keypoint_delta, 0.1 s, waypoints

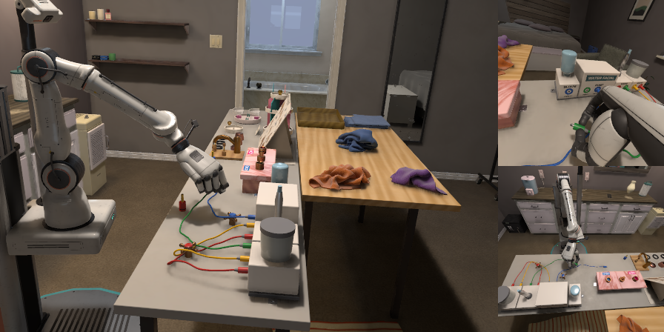R -94 604 1400, 24 93 28, 75 0 -66, 0, tips 24 51 154, 26 79 157, 9 64 89, -15 61 80, -31 59 72. Base. Camera 672, 1 34 94, 100 -4 0

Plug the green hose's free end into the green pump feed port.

R507500492507500494505499491t503515493i503485491m500499500r500500500l501499501 B500500500
